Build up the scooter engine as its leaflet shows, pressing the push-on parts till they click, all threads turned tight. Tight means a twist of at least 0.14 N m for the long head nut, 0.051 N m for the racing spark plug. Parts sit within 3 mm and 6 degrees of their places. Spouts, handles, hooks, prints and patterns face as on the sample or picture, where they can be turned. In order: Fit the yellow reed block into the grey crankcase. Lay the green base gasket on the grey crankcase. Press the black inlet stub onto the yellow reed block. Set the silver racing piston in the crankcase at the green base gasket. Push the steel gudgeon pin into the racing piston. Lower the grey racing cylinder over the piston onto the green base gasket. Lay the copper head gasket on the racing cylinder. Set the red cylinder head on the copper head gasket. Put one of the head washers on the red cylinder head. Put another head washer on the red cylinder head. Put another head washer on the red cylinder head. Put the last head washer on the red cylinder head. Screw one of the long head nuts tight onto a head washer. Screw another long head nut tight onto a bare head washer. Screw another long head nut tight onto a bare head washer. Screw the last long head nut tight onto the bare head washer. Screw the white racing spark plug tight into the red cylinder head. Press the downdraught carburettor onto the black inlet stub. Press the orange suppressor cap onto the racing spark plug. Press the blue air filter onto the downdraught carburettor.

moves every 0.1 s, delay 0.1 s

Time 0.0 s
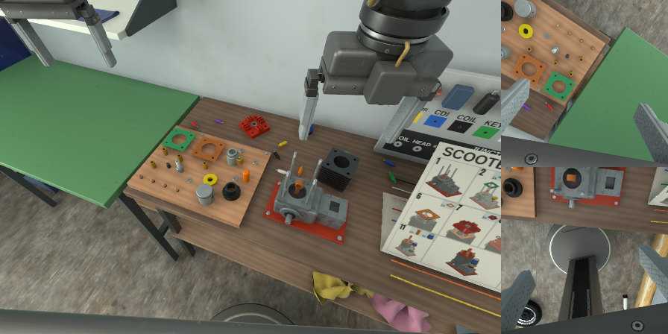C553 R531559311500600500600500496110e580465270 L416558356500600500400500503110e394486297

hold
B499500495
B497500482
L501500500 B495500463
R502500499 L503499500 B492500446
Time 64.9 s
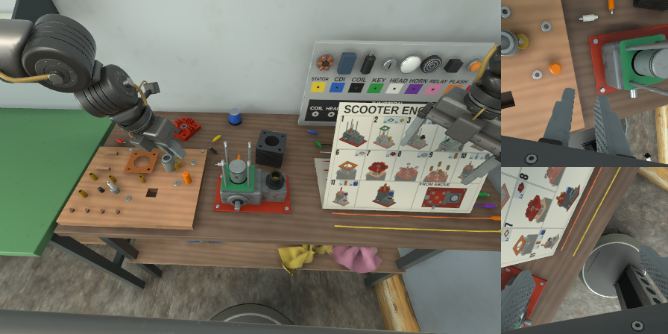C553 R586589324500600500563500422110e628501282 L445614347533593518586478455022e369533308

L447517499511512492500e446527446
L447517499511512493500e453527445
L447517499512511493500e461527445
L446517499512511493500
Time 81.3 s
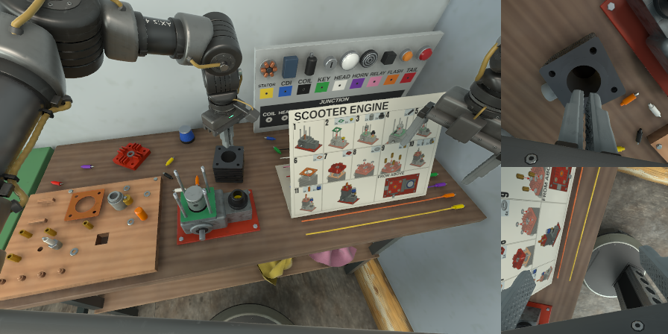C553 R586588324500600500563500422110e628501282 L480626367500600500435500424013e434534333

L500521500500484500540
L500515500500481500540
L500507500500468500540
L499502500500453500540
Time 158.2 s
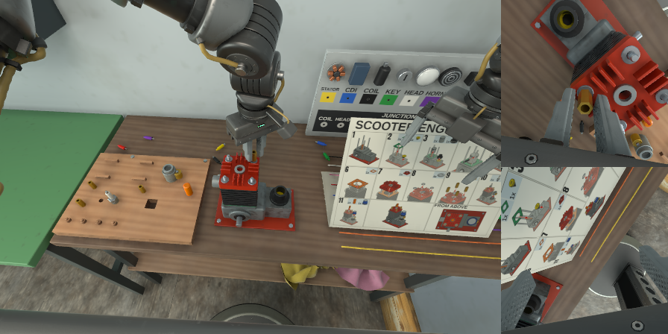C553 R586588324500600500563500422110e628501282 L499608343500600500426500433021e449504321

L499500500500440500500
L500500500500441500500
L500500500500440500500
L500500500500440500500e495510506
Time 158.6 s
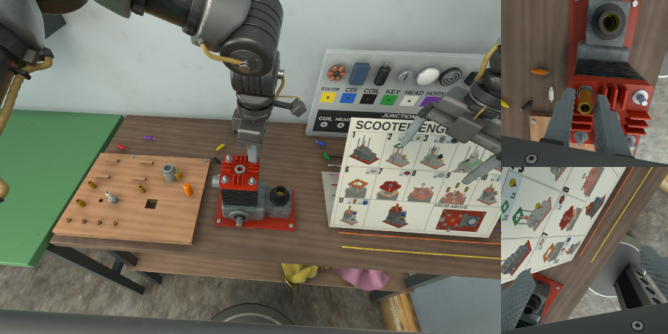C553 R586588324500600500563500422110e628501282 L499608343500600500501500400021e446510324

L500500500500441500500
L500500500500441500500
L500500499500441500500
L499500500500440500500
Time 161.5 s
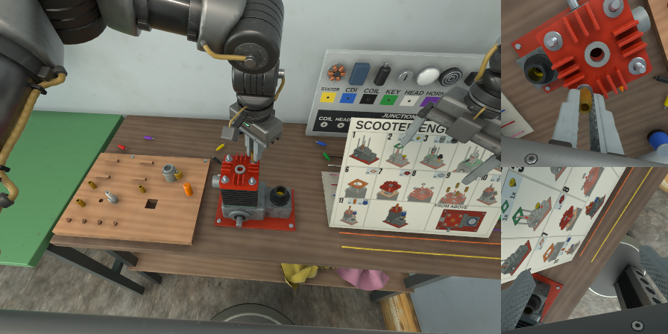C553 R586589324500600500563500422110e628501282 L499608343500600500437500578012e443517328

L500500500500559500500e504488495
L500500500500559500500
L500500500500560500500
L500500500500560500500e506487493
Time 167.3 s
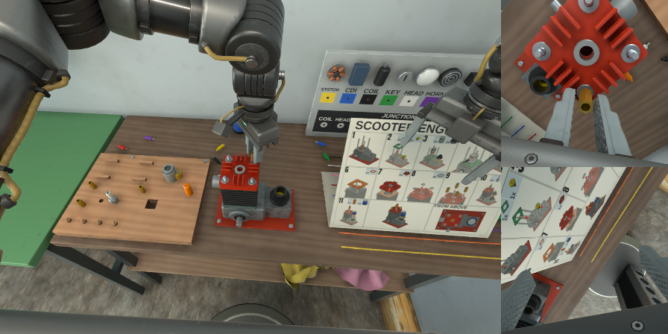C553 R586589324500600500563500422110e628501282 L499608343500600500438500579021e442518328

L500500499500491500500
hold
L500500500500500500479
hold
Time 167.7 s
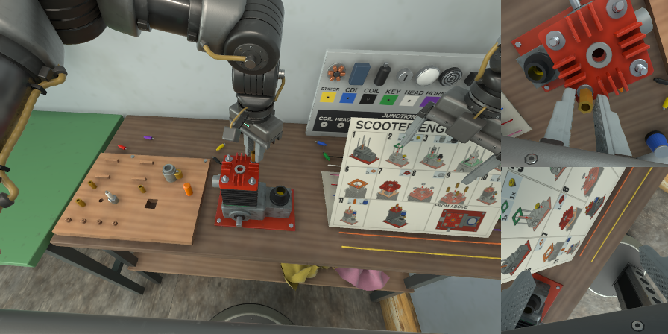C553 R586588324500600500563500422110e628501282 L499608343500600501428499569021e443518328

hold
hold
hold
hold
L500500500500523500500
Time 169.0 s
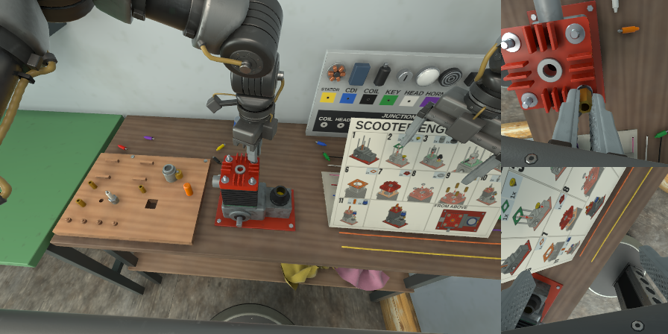C553 R586589324500600500563500422110e628501282 L499609343500600500560500580012e446509324

L500500501500560500500
L500500501500559500500
L500500501500559501500
L500500501500559500500
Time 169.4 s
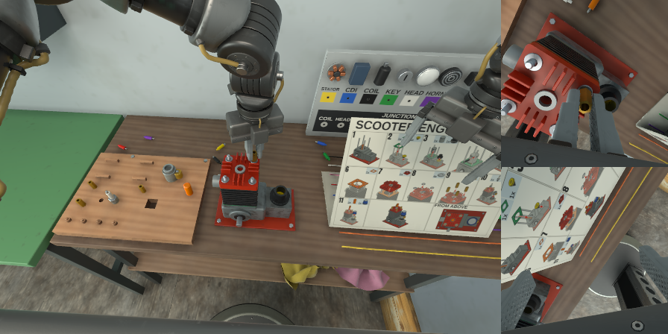C553 R586588324500600500563500422110e628501282 L499608343500600500600500509012e449505321

L500500501500559500500e505494496
L501500501501559500500e502498499
L501500501501560500500e501499499
L501500501500559500500e499502501
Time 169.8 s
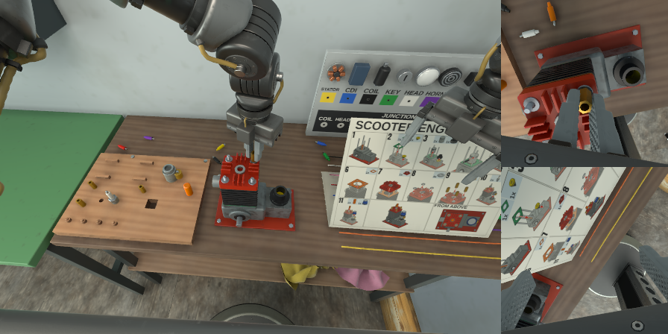C553 R586589324500600500563500422110e628501282 L499609343500600500574500433012e450503320

L501500501500560500500
L501500500500560500500e500500500
L501500500500560500500e500500500
L501500500500560500500e498502502
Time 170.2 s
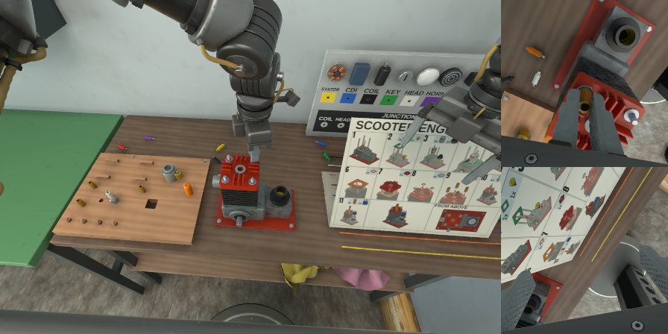C553 R586588324500600500563500422110e628501282 L499608343500600500499500400012e450503320

L501500500500559500500
L501500500500560500500e500500500
L501500500500557500500
L501500500500549500500
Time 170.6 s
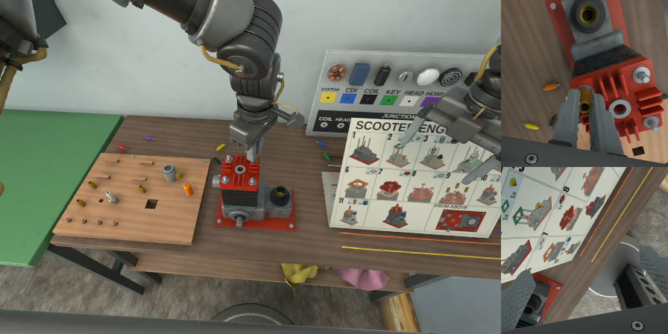C553 R586589324500600500563500422110e628501282 L499609343500600500426500433012e450503320

L501500499500538500510
L501500499500522500509
hold
L500500500500501500500
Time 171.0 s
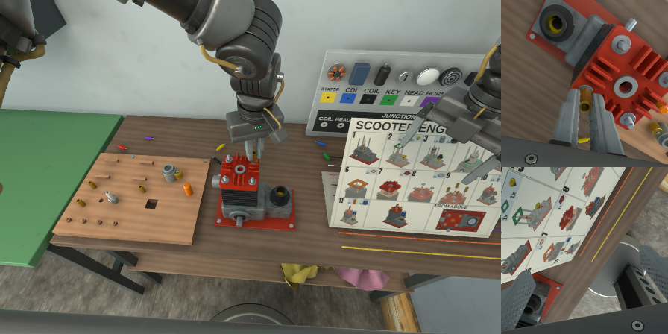C553 R586589324500600500563500422110e628501282 L499609343500600500404500472021e452501318

hold
hold
hold
hold
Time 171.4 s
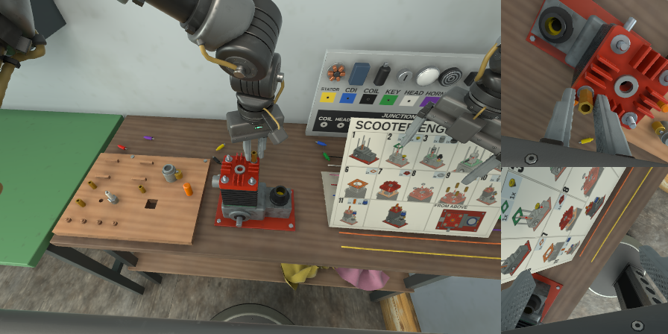C553 R586589324500600500563500422110e628501282 L499609343500600500404500472021e452501318

L500500500500477500500
L500500500500453500500
L500500500500441500500
L500500500500441500500
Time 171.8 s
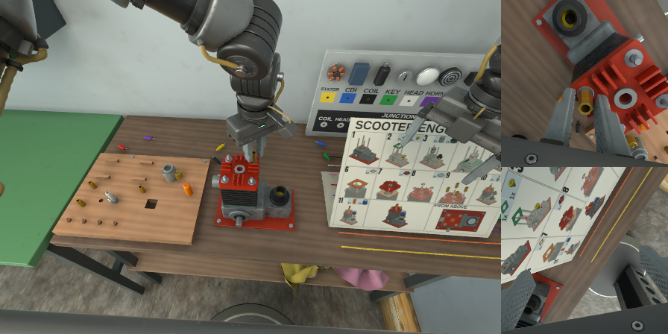C553 R586589324500600500563500422110e628501282 L499609343500600500430500429021e450504321

L500500499500441500500
L500499499500440500500e493509506
L500500500500441500500
L499500500500440500500
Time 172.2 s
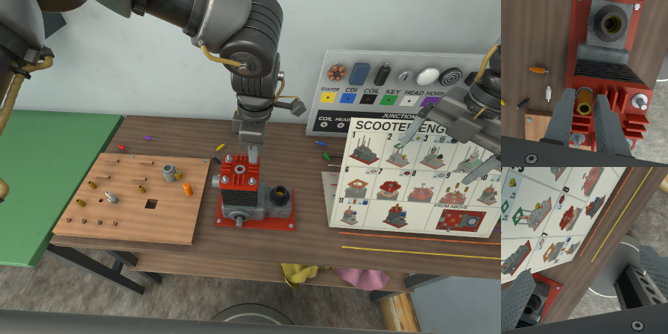C553 R586589324500600500563500422110e628501282 L499608343500600500506500400021e447509324

L499500500500441500500
L500500500501441500500
L500500500500441500500
L500500500500440500500e496510505
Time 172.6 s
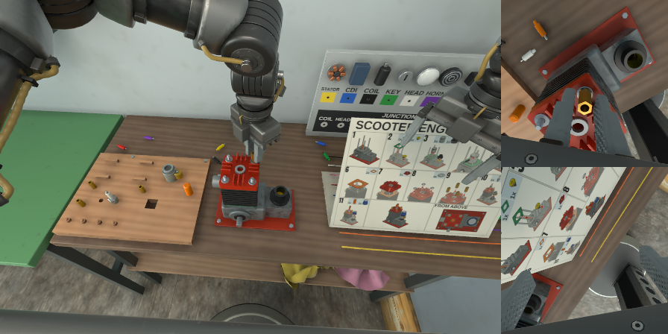C553 R586588324500600500563500422110e628501282 L499609343500600500578500437021e444514327

L500500500500440500500
L501500499500441500500
L500500499500441500500
L500500500500440500500e500503501
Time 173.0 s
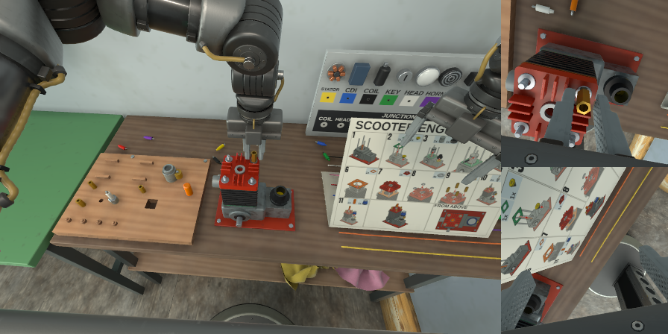C553 R586589324500600500563500422110e628501282 L499609343500600500599500516021e442519329

L499500500500441500500
L500499500500441500500e501497499
L500500500500441500500e501498499
L500500500500441500500e501498499
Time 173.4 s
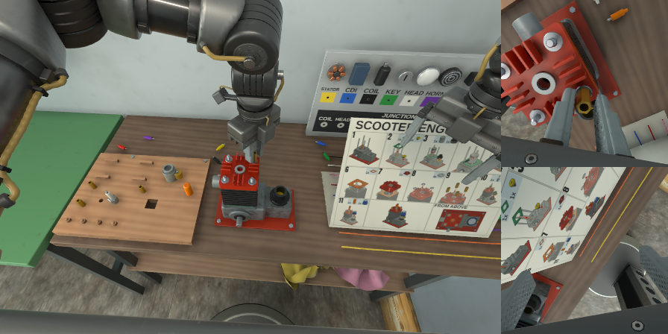C553 R586589324500600500563500422110e628501282 L499609343500600500555500583021e442519329

L500500499500440500500e500500500
L500500500500441500500
L500500500500441500500e500500500
L500500500500442500500e500498499
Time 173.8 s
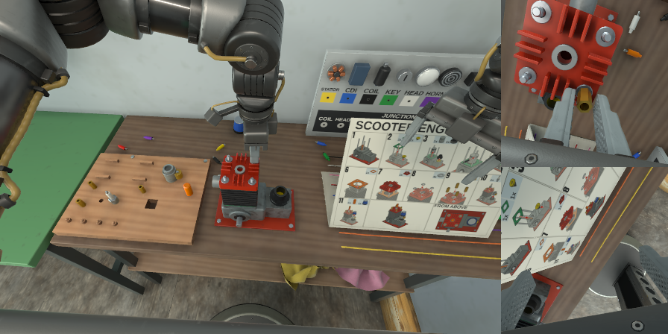C553 R586589324500600500563500422110e628501282 L499609343500600500475500597021e442520329

L499499500500450500500
L500500499500460499500e498502501
L500500500500476499500
L499500500500491500500
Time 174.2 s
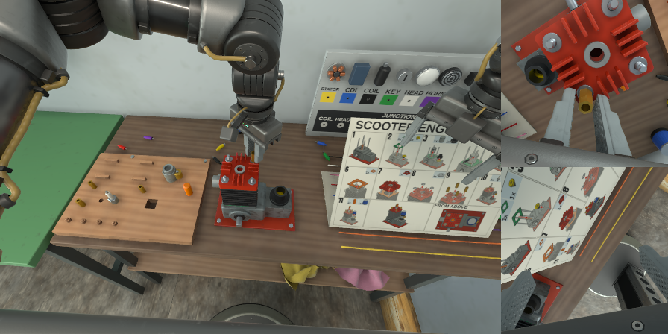C553 R586589324500600500563500422110e628501282 L499609343500600501427500568021e442519329

hold
L500500500500501500479
hold
L500500500500500500500
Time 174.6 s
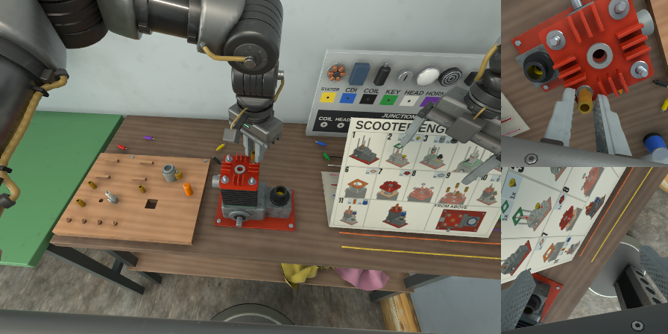C553 R586589324500600500563500422110e628501282 L499609343500600500426500568020e442519329

hold
hold
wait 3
L500500500500523500500
L500500500500546500500e503490496
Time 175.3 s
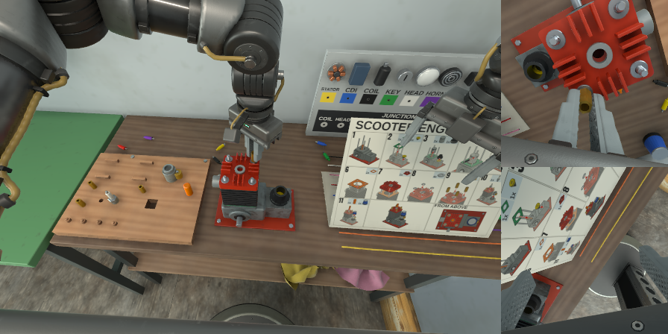C553 R586589324500600500563500422110e628501282 L499609343500600500427500569012e442519329

L500500500500559500500
L500500500500560500500
L500500500500559500500e506487494
L500500500500559500500
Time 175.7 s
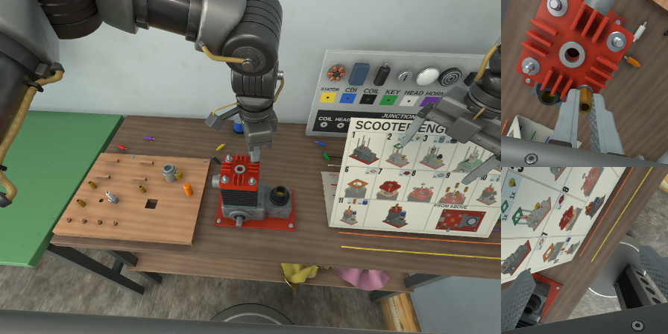C553 R586589324500600500563500422110e628501282 L499609343500600500499500600012e444514327

L500500500500560500500
L500500500500560500500e506488493
L500500500500559500500
L500500501501560500500
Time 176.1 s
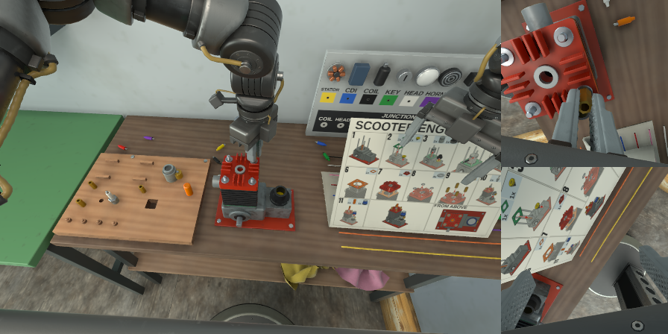C553 R586589324500600500563500422110e628501282 L499609343500600500573500568012e446509324

L500500501501560500500e509487492
L500500501501559500500
L500500501501560500500
L500500501501560500500
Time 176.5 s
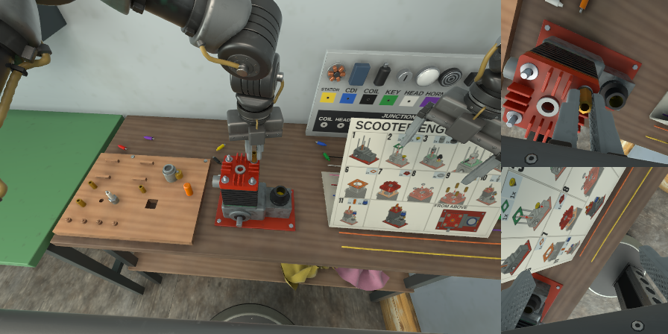C553 R586589324500600500563500422110e628501282 L499609343500600500600500491012e449505321

L501500501501560500500e504496496
L501500501501559500500e499502501
L501500501500559500500
L501500501500560500500e500500500
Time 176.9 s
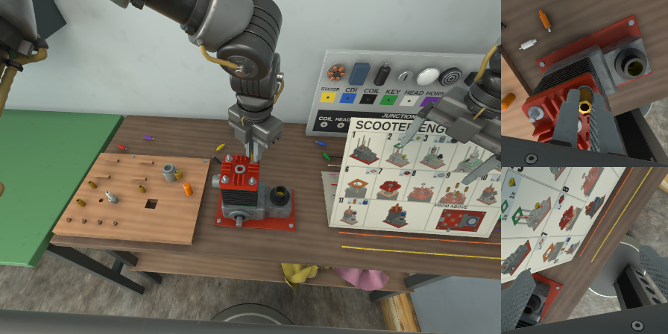C553 R586588324500600500563500422110e628501282 L499609343500600500561500420012e450503320

L501500500500560500500e499500500
L501500500500558500500e498502501
L501500500500556500500
L501500500500550500500e499502502
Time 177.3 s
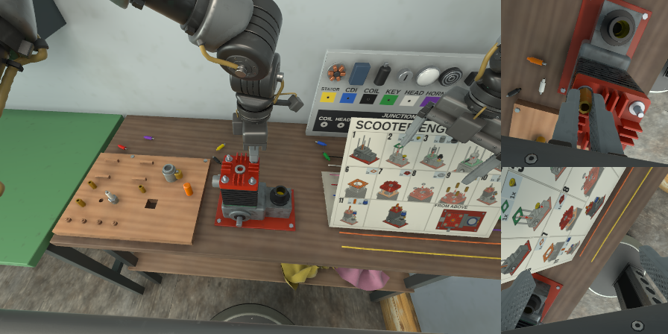C553 R586588324500600500563500422110e628501282 L499609343500600500482500402012e451503320

L501500500500532500500
hold
hold
hold
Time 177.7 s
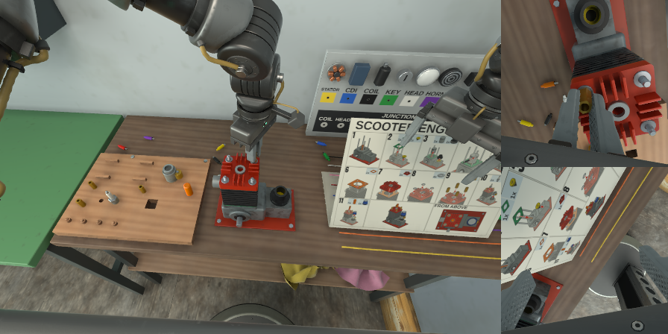C553 R586589324500600500563500422110e629501282 L499609343500600500447500415012e450504321

L501500500500513500500
L501500500500523500500
L501500500500519500500
hold
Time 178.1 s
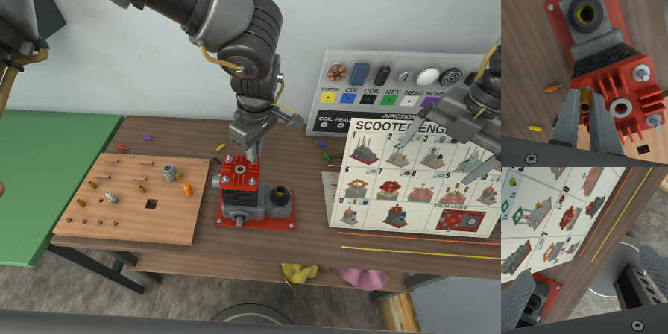C553 R586589324500600500563500422110e628501282 L499609343500600500431500427012e451503320

hold
hold
L501500500500512500500e496505503
L501500500500523500500
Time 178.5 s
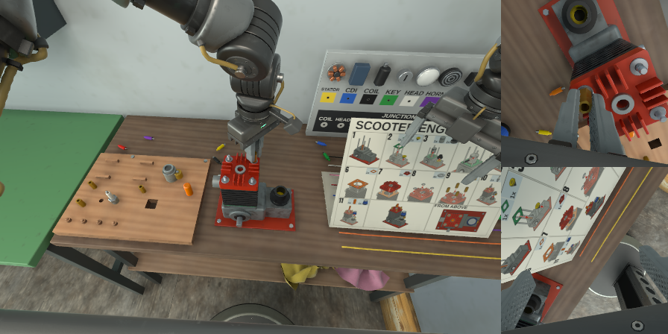C553 R586589324500600500563500422110e628501282 L499609343500600500428500430012e450504320

L501500500500519500500
L501500499500508500500
hold
hold
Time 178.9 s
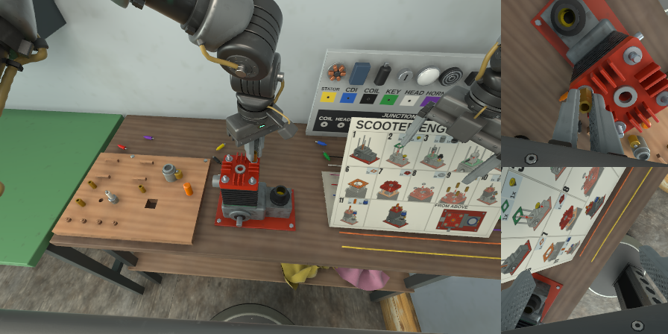C553 R586588324500600500563500422110e628501282 L499609343500600500415500447012e450503320

L501500499500513500500
L501500499500523500500
L501500499500519500500
hold
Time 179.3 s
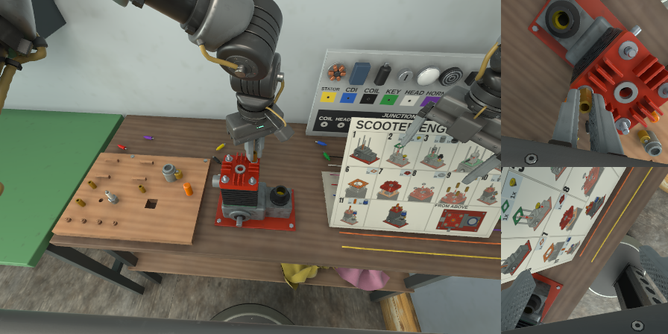C553 R586588324500600500563500422110e628501282 L499609343500600500407500464012e451502319

hold
hold
L501500499500513500500
L501500499500523500500
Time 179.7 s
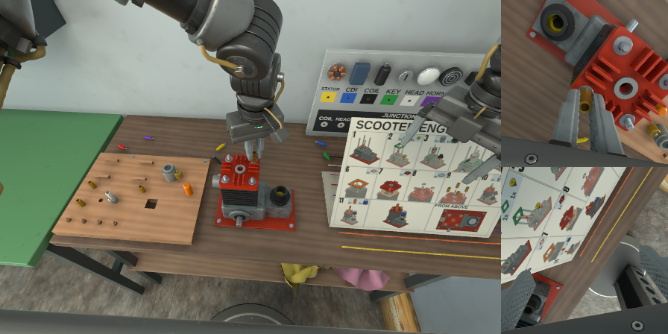C553 R586588324500600500563500422110e628501282 L499609343500600501405500468012e452502319

L501500499500519500500
L501500499499509500500
hold
hold
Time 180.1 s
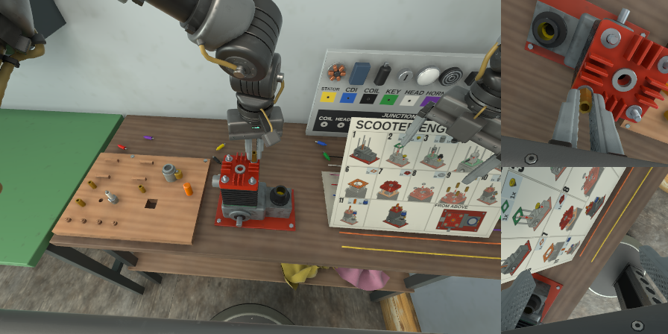C553 R586588324500600500563500422110e628501282 L499609343500600500401500490012e452501318

L500500499500500500510
L500500499500500500509
hold
L500500500
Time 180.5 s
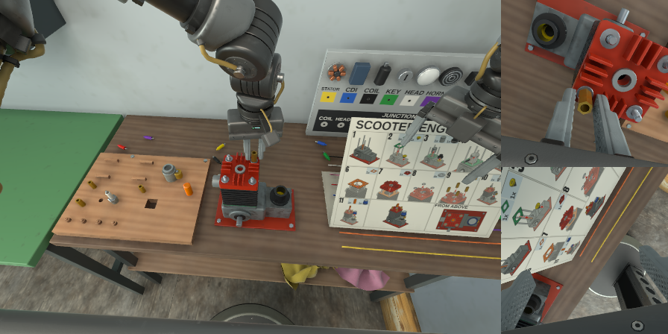C553 R586588324500600500563500422110e628501282 L499609343500600500401500490022e452501318

hold
hold
hold
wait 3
L500500500500477500500
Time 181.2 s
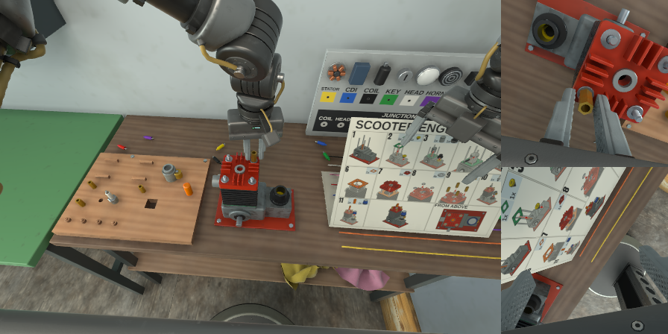C553 R586588324500600500563500422110e628501282 L499609343500600500401500490021e452501318

L500500500500454500500
L500500500500441499500
L499500500500442499500
L499500500500450500500
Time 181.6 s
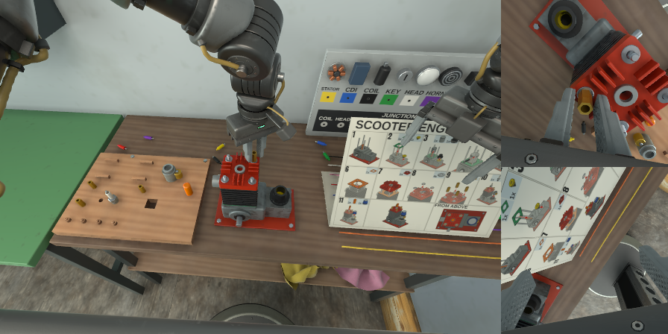C553 R586588324500600500563500422110e628501282 L499609343500600500425500434021e448505322

L500500500500462500500
L501500500500478500500
hold
hold
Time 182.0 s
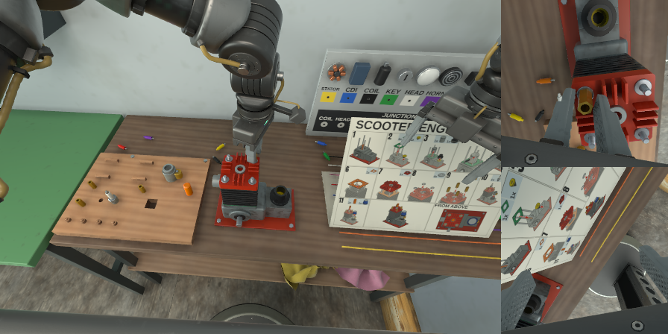C553 R586588324500600500563500422110e628501282 L499609343500600500462500408021e447508323

L499500499500500500479
hold
hold
hold
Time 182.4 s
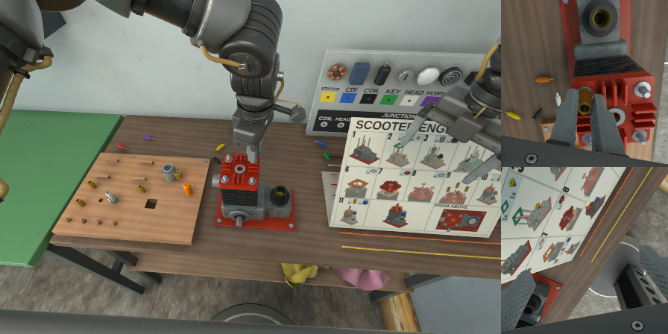C553 R586588324500600500563500422110e628501282 L499609343500600500462500408012e447508323

hold
hold
L500500500500513500500
L500500500500524500500
L500500500500520500500e505493496
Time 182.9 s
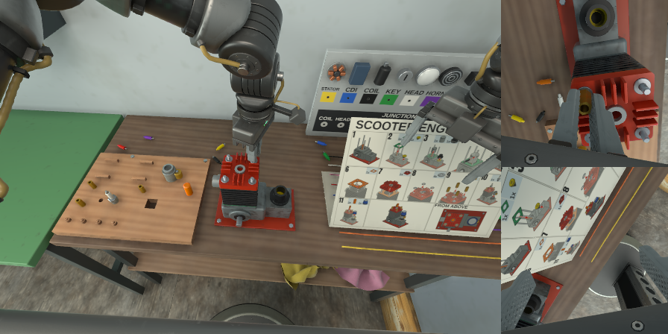C553 R586588324500600500563500422110e628501282 L499609343500600500448500414012e448507323

hold
hold
hold
hold
L500500500500513500500
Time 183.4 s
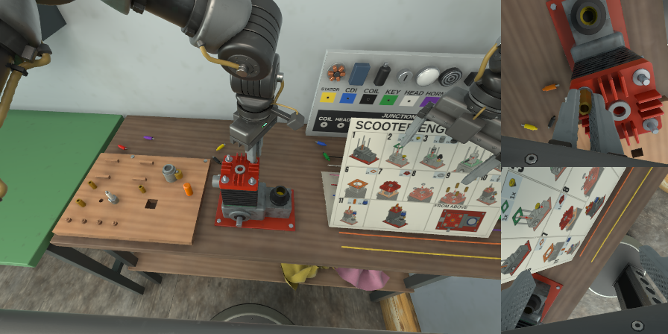C553 R586589324500600500563500422110e628501282 L499609343500600500442500418012e448506322

L500500500500524500500
L500499500500520500500
L500499500500509500500
hold
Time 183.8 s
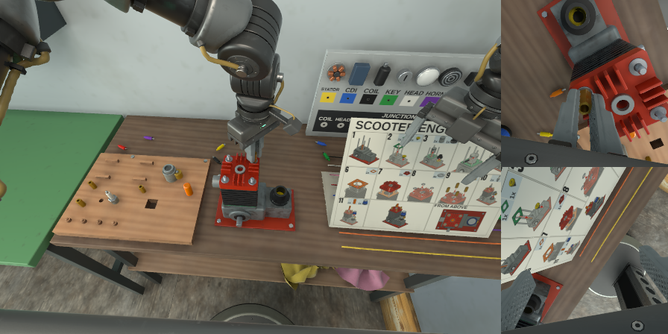C553 R586589324500600500563500422110e628501282 L499609343500600500426500433012e449505321

hold
hold
hold
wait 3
L500498500500513500500
